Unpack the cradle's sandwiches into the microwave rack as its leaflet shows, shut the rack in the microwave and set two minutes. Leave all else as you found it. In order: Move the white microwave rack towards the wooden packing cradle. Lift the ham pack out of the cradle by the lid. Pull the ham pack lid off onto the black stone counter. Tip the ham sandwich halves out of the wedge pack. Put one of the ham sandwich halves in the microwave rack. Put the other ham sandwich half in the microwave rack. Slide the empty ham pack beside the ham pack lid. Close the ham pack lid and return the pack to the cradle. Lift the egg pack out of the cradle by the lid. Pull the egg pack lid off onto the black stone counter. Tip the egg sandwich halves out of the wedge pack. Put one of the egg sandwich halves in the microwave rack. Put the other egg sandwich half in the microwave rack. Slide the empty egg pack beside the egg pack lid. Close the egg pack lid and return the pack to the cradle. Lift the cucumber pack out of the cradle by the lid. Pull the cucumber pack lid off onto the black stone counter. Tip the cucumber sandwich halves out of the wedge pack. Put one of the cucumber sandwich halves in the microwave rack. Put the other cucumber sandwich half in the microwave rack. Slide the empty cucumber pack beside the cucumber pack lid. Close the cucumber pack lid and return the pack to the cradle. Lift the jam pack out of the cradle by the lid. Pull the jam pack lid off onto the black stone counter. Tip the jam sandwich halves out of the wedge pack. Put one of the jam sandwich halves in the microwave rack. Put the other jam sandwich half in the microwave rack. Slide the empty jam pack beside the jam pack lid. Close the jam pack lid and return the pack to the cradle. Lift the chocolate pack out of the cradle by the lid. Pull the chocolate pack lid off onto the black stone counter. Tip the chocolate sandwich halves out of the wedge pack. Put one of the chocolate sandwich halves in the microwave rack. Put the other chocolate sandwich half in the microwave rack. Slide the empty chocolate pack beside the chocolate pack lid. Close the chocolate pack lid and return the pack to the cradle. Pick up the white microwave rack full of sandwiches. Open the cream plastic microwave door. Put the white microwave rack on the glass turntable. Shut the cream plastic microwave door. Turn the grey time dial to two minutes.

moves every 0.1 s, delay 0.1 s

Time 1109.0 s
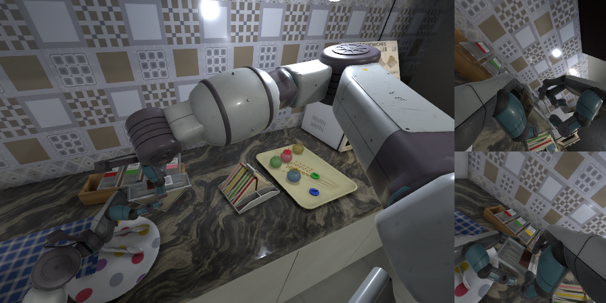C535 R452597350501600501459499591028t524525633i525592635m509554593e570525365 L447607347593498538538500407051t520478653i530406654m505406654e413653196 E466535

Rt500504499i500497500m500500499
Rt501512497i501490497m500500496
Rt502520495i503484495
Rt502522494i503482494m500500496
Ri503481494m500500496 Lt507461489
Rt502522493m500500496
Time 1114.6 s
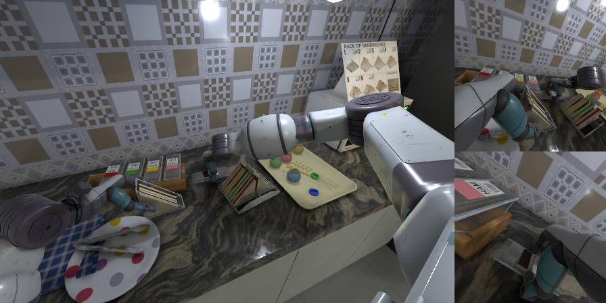C535 R482646416497600499467500594028t524525633i525591634m509556579e596551360 L442610346568569525536498407051t522478653i530406654m505406655e384631212 E466535

R501499499t500497501i499502503 Lt502461489m501514496
R501492499
R500481500t500499501i499502503e504490499 L500500500
R500470501t500500501i500500501m500499503e504485499
R500468500i500499499m500499507
R500477499t500501500i500499499m500500507
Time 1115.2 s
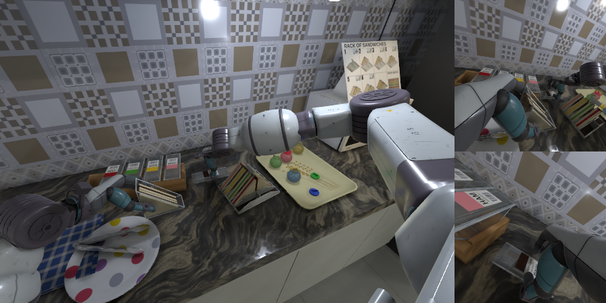C535 R482639416497600499467500594032t524522635i524594637m509555579e597547359 L442610345568569525536498407051t522478653i530406654m506406655e384631212 E466535

R500487499m500500508
R500493501m500500507
R500495501m500499506
hold
hold
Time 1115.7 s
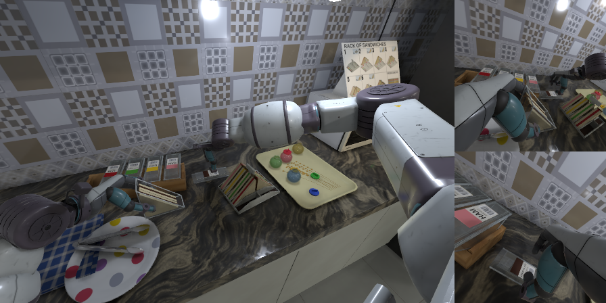C535 R482632416497600499467500594030t524523635i524593636m509554591e599545359 L442610345568569525536498407051t522478653i530406654m506406655e384631212 E466535

Rm500500501
hold
Rt500499501i500502502
Rt500494509i498509511
Rt501481517i497523517
Rt501470516i498530513
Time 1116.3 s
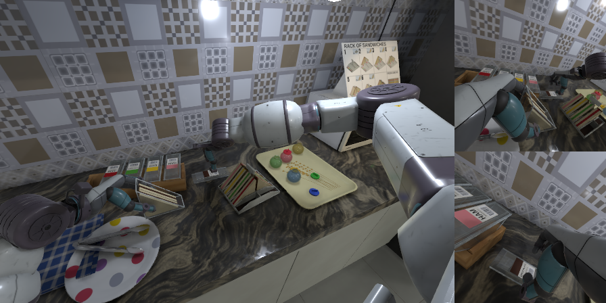C535 R482632416497600499467500594037t524520640i523599644m509554593e599545359 L442610345568569525536498407051t522478653i530406654m506406655e384631212 E466535

Rt499472508i500524505
Ri501510501
Rt497494499i500505499
Rt498496499
hold
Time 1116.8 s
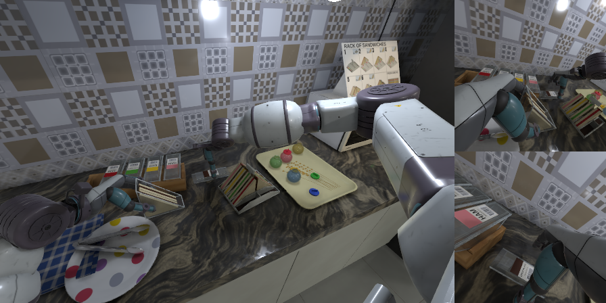C535 R482632416497600499467500594082t522489652i522628653m509554593e599545359 L442610345568569525536498407051t522478653i530406654m506406655e384631212 E466535

hold
hold
R502490501499500504500t500510501i500489502
R504478502497500509500t500513502i500486502
R507465503495500514500t500515501i500485501e527493487
R508459500494500517500t500512500i500488500e531493484
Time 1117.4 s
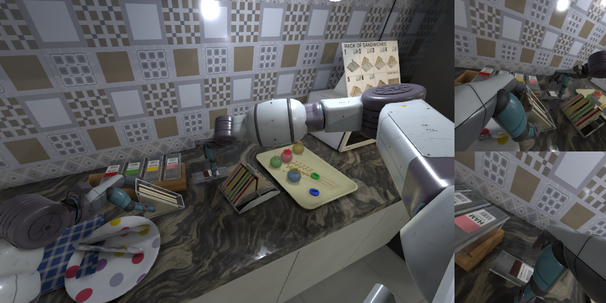C535 R483628416492600497467500594072t522494653i521620654m509554593e603544357 L442610345568569525536498407051t522478653i530406654m506406655e385631212 E466535

R506455492494500519500t500512500i500489500e535495481
R503459481494500519500t500511500i500489500e534499480
R498469465494501516500t500511500i500489500e531501481
R494479453496500512500t500511500i500489500e524501484
R491489444497500508500t499511500i500489500
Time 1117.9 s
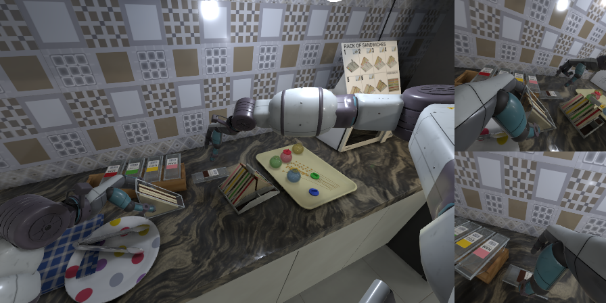C535 R483607409462592488468499595045t522513653i521602654m509554593e619542348 L442610346568569525536499407051t522478653i530406654m506406655e384631212 E466535

R490489443497500507500t500510500i501489500
R490491443497500506500t500509500i501489500
R491492444497499506500t500509500i501489500
R490491444497499507500t500509500i501490500
R491491446497500507500t500510500i501490500
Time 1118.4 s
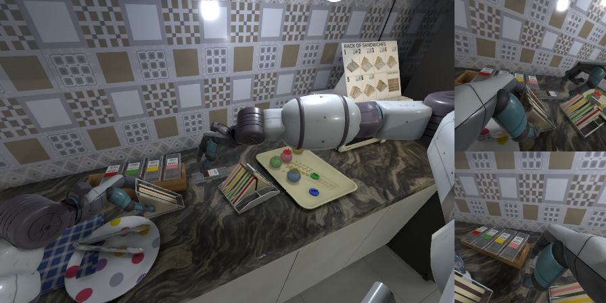C535 R478602380451586485468499595022t521527653i523585654m509554593e626544343 L442610345568569525536498407051t522478653i530406654m506406655e384631212 E466535

R493494455497500505500t500510500i501491501e504500497
R494495468498499503500t500510500i500496500e500498500
R496497482499499502500t500504500i501496500e500498500
R498500491t500504500i500498500
R499499497t500502499i501496499
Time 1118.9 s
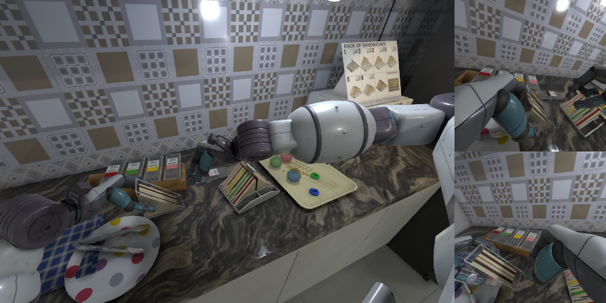C535 R474598360445581482468499595003t522541653i524574655m509554593e628544341 L442610345568569525536498407051t522478653i530406654m506406655e384631212 E466535

Rt501512496i502487496m500500497
Rt500502500i500501500m500501500
R500499500t500506499i500495499m500500499
Rt500505499i500496499m500500496
Rt499497501i499504501m500500501
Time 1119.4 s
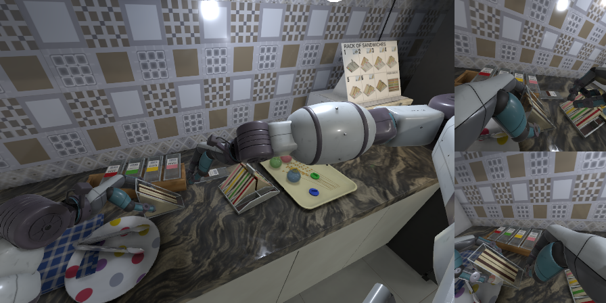C535 R474598359444581482468499595000t522547652i525569654m509555592e628544341 L442610346568569525536498407051t522478653i530406654m506406655e384631212 E466535

hold
hold
R496506498498500504500t500498501
R491512496496500507500 L500498500499500501500
R490515495495500508500 L500492500497500507500
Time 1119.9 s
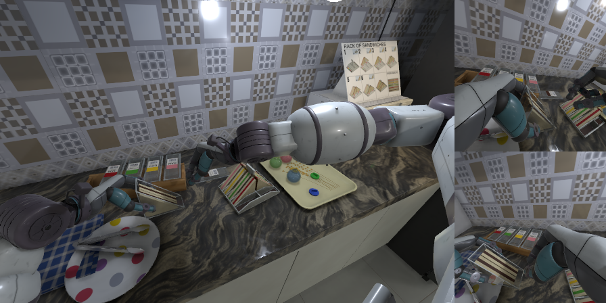C535 R473599359443580481468499595000t521544653i524573655m509554593e628545341 L442610346568569525536498407051t522478653i530406654m506406655e384631212 E466535

R491513496495500507500 L501484501495500513500
R494509498497500505500 L502480501493500516500
R497505499498500503500 L504480501492500517500
L504480502492500518500
R500500500 L505480502493500518500
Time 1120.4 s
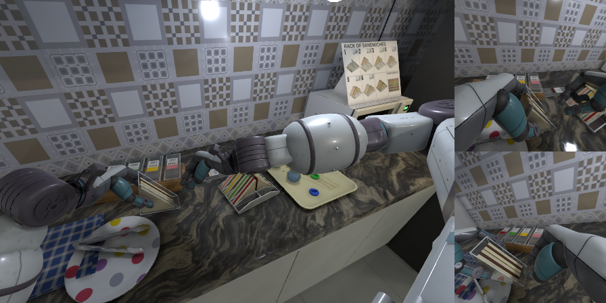C535 R469604357435572476467502594000t521544654i524573655m509555593e627548342 L442604345552583518537497407051t522478653i530406654m506406655e379621224 E466535

L506481502493500517500
L506482503493500516500
R500500500 L504488502495500510500
L502495501
hold
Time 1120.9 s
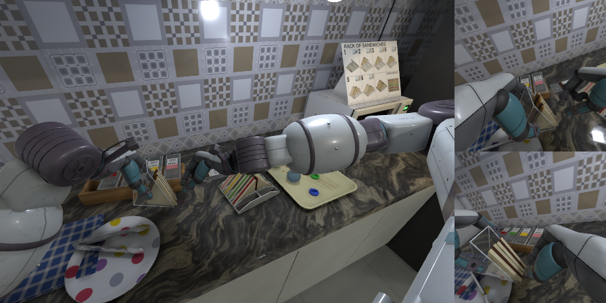C535 R468604357435572476467502595000t521544654i524573655m509555593e626548342 L443596346528596509538497408051t522478653i530406654m506406655e377607242 E466535

L499499499501501499500
R499499499502500497500 L497505499503501494500
R499499500503500494500 L495513498505500488500
R498499499503500493500 L493518497507500484500
R497499499503500492500 L493518497507500483500
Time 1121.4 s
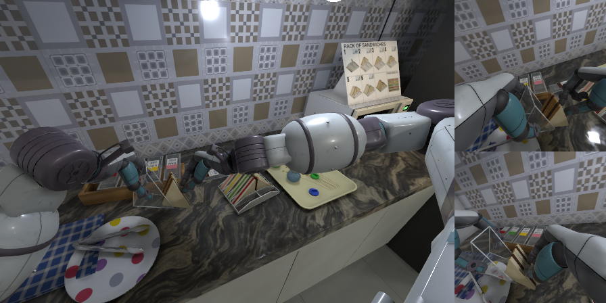C535 R468604357438575477468502595000t521544654i524573655m509555593e625548343 L443598346534593511537497407051t522478653i530406654m506406654e377611237 E466535

R497499498503500492500 L495518498507500483500
R498498500504500492500 L497518499507500484500
R499499500504500492500 L498518499507500484500t504461489
R499499500503499492500e486491509 L499518499507499483500
R498499499503500492500 L499519499507499483500
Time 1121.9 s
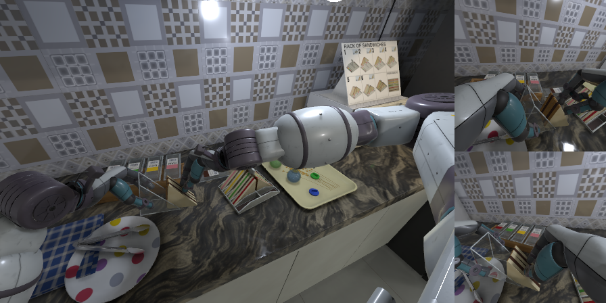C535 R468604357448584482468500595000t521544654i524573655m509555593e620546347 L442606345559578521536497407051t522478653i530406654m506406654e381625219 E466535

R498499499503500493500 L500518500507500485500
R499498500502500495500 L500510500505500490500
R501498501
R502498501
hold
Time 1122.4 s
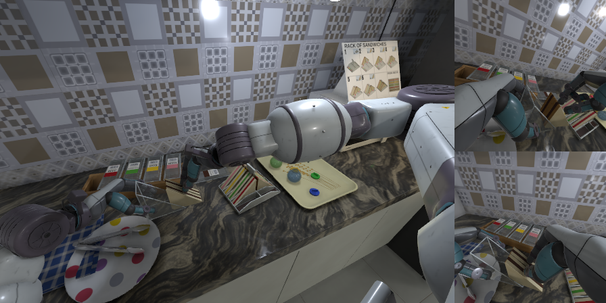C535 R468603357457589485468500595000t521544654i524573655m509555593e616542350 L443612345573563527536498407051t522478653i530406654m506406654e388634208 E466535

hold
hold
hold
R499501502t500497500i499503500 L500500500
R498501505t500493500i499506500
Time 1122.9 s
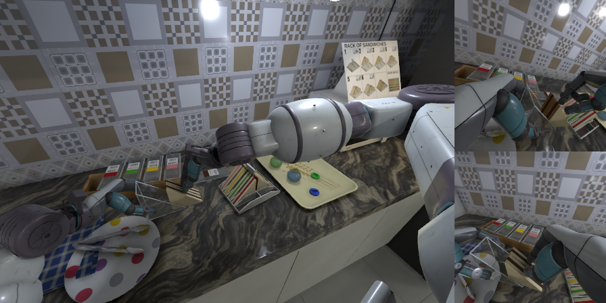C535 R469603357457589485468500595000t521544654i524573655m509555593e616542350 L443612345573563527536498407051t522478653i530406654m506406654e388634208 E466535

R498501507501501500500t500490500i499509500
R498501507t501489500i499511500
R498501505t500492500
R498500503
R494500500
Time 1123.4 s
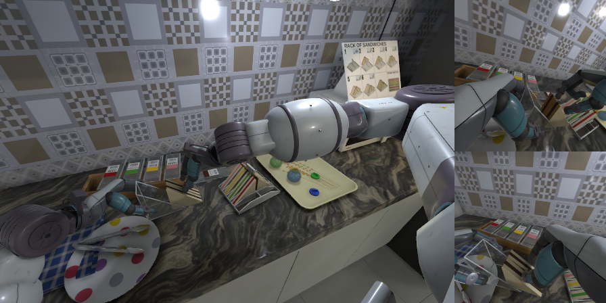C535 R468603360457589486469500595017t521532654i523585655m509555593e615543351 L443612345573563527536498407051t522478653i530406654m506406654e388634208 E466535

R490500497
R487500495
R486500494
R486500494
R488500495
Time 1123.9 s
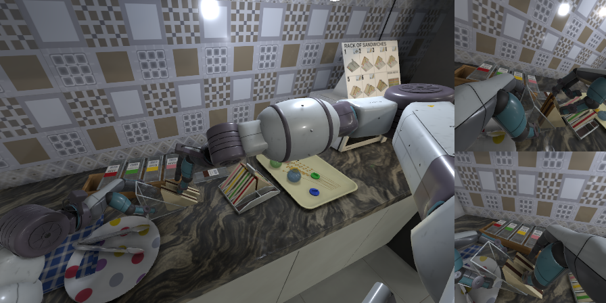C535 R463603358457589486469500595020t521530654i523586655m509555593e609543354 L443612345573563527536498407051t522478653i530406654m506406654e388634208 E466535

R493499497
R499500499
hold
hold
hold
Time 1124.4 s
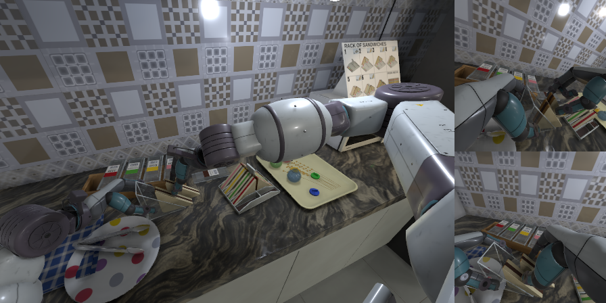C535 R460603357457589486469499595020t521530654i523586655m509555593e606543355 L443612345573563527536498407051t522478653i530406654m506406654e388634208 E466535

R500500500
Rt500504500i500498500
Rt500507500i500495500 Lt505461489
Rt500507500i500495500
Rt500506500i500494500
Rt501505500i501494500
Rt501505500i501494500
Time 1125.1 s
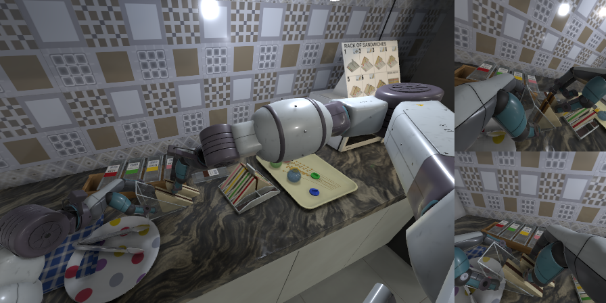C535 R460603357457589486469499595010t521537654i523581655m509555593e606543355 L442612345573563527536498407051t523478653i530406654m506406654e388634208 E466535

Rt500503499i500497499
Rt501506498i501494498m500500497
Rt501508497i501493497m500499496
Ri501493498
Rt500508498i501493498m500500496
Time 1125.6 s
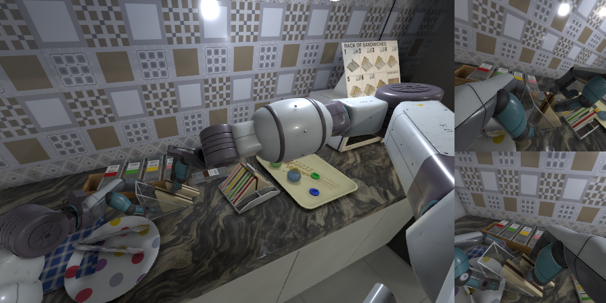C535 R460603357457589486469499595007t521539653i523578655m509554590e606543355 L442612345573563527536498407051t523478653i530406654m506406654e388634208 E466535

Rm500500496
Rm500500496
Rm500500496
R501499500
R502495501i501493499m500500496e502493499
